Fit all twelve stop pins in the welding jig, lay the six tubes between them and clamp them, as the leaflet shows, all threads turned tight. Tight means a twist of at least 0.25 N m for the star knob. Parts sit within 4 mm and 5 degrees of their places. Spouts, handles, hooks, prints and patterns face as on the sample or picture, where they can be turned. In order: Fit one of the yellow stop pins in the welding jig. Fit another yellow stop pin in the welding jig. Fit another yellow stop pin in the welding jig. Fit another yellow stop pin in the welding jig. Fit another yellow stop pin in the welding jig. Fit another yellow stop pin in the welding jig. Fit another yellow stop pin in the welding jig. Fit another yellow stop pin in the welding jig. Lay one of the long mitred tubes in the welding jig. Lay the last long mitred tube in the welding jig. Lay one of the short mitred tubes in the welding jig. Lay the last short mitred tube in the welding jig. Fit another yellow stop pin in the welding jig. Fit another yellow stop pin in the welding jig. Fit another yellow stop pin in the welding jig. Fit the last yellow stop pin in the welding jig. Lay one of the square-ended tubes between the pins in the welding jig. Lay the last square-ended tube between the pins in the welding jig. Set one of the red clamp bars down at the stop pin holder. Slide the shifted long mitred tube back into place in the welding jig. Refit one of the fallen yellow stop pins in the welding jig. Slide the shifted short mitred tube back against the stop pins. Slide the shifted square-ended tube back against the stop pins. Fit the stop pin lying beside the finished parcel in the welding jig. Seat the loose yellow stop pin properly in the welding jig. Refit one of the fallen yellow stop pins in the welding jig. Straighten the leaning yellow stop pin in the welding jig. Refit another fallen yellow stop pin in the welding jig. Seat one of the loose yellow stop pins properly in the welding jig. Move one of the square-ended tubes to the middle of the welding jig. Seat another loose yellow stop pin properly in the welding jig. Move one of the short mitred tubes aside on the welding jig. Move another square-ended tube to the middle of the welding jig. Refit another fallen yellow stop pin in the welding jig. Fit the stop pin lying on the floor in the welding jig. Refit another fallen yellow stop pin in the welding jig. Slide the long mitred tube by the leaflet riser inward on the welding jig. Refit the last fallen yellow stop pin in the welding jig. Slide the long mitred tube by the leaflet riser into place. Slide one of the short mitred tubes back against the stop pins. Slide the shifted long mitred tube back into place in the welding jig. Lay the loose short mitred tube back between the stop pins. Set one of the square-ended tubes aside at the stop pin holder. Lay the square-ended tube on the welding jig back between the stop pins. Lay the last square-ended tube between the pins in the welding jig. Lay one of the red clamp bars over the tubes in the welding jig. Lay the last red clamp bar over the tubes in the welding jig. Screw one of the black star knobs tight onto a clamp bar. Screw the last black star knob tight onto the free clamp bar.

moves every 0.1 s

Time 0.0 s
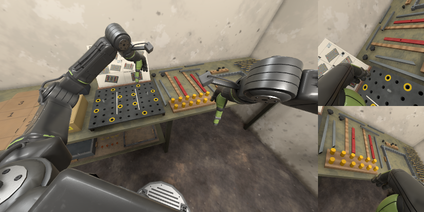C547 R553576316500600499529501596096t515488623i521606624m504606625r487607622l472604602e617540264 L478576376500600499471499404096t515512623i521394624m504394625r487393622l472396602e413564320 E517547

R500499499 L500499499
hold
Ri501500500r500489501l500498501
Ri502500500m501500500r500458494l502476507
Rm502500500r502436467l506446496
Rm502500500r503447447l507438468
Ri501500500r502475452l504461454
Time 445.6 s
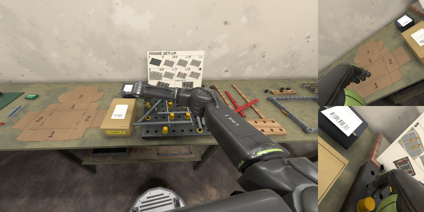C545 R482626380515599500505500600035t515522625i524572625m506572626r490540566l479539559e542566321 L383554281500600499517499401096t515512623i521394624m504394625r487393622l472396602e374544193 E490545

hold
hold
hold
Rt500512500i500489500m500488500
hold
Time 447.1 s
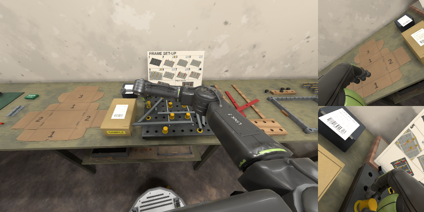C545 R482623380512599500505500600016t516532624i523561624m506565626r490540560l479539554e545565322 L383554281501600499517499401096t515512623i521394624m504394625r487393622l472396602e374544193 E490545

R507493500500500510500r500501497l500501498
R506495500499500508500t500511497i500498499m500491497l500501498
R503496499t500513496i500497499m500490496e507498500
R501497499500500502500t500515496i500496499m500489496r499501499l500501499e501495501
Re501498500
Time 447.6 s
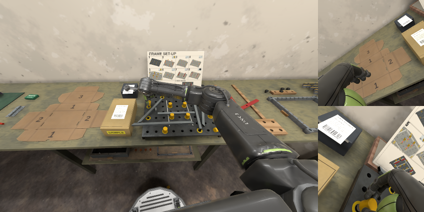C545 R483621381500600499506501600015t516532624i523560624m506566626r490541557l479541552e551565322 L383554281500600499517499401096t515512623i521394624m504394625r487393622l472396602e374543193 E490545

Rl500501499
Rr500501499
R501499499500500498500
R500499499501500496500
R497498498501500493500
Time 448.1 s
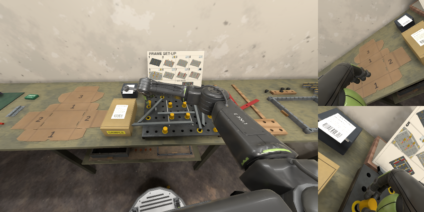C545 R483621381504600500506500600015t516533624i524560624m506566626r490542556l478542551e550565322 L383554281500600499517499401096t515512623i521394624m504394625r487393622l472396602e374543193 E490545

R495498498501500490500
R496499498501500491500
R498501499501500494500
R500504499
R501508499
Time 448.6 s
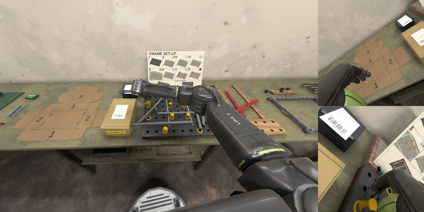C545 R482623380515599501505499600015t516533624i524560624m506566626r490542556l478542551e543565322 L383554281500600499517499401096t515512623i521394624m504394625r487393622l472396602e374543193 E490545

R501509499
R501509499
R501506499
hold
hold
R501499499t499511497i499497499m500491497r500501500
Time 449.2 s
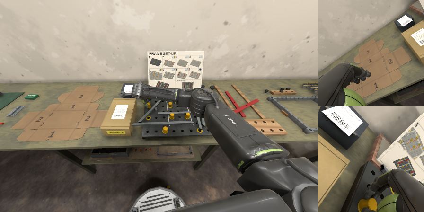C545 R482627380515599501505499600015t516533624i524560624m506566626r490542556l478542551e542567321 L383554281500600499517499401096t515512623i521394624m504394625r487393622l472396602e374544193 E490545

Rt500504499i500499500m500497499
Rt500499500i500501500m500501500r500499500
Rt500497500i500503500m500503500r500499500
Rt500495500i500506500m500505500
Rt500492500i500509501m500506500r500499504l500499504
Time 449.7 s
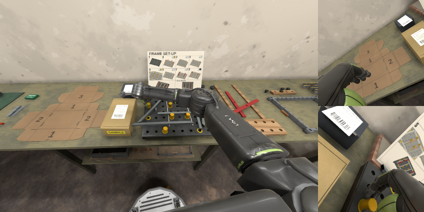C545 R482627380515599501505499600022t515529624i524563624m506569626r490542556l478542551e542567321 L383554281500600499517499401096t515512623i521394624m504394625r487393622l472396602e374544193 E490545

Rt500494500i500506501m500502500l500499503
Rr500499508l501498506
R502498499i500501500m500498499l500499503
R502491499l500500503
R501483499r500500502l500500502
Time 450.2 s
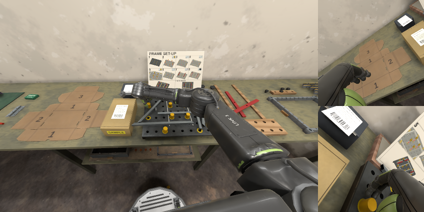C545 R482626380515599501505499600031t515524624i524569625m506571626r490540564l478540556e543567321 L383554281500600499517499401096t515512623i521394624m504394625r487393622l472396602e374544193 E490545

R501475498500496500500e508485502
R503472496500491501500r500500501e515484504
R504478494500487502500l500500501e523488503
R505489492499484503500
R505495491499482503500
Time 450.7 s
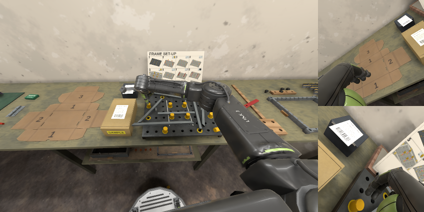C545 R483615378512599503488499599031t515523624i524569625m506570625r490540566l478540559e552561323 L383554281500600499517499401096t515512623i521394624m504394625r487393622l472396602e374543193 E490545

R504498491499481503500
R504499491499481502500l501499501
R504499492499482502500
R505498492498482503500
R505498492498482503500
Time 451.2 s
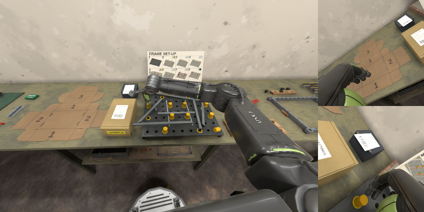C545 R484615374506600504455499589031t515523624i524569625m506570625r490540566l479539560e564562322 L383554281501600499517499401096t515512623i521394624m504394625r487393622l472396602e374543193 E490545

R505499492498482502500
R504500491498482502500e513500498
R504500492498481502500e512499498
R505501492498482502500
R505504492497482502500
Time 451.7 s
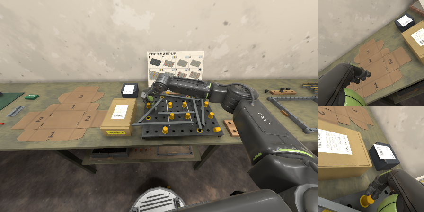C545 R485615370502600502428500569031t515523624i524569625m506570625r490540566l479539560e572563320 L383554281500600499517499401096t515512623i521394624m504394625r487393622l472396602e374543193 E490545

R504508493498483502500
R503512496499489501500
R502514497499495500500
R501509498
hold
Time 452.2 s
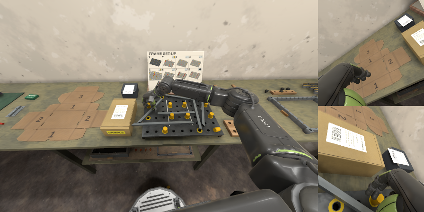C545 R486621368500600499417500555031t515523624i524569625m506570625r490540566l479539560e574567319 L383554281500600499517499401096t515512623i521394624m504394625r487393622l472396602e374543193 E490545

hold
hold
R502503500t500501500m500499500
R502508500t500506499i500498500m500498500l500500499
R501513499t500503500i500497500m500497500l500501500
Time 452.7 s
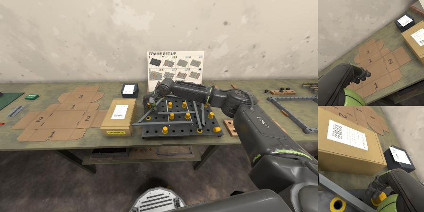C545 R486623368500600499417500556030t515525624i524569625m506569625r490540566l479539560e574568319 L383554281500600499517499401096t515512623i521394624m504394625r487393622l472396602e374543193 E490545

R501514499t500506499l500500499
R501513499t500499500i500501500m500500501l500500501
R501510500t500505499i500498499m500497499r500500499l500500499
R501505500t500498501i500499500m500499500r500500501l500500501
hold
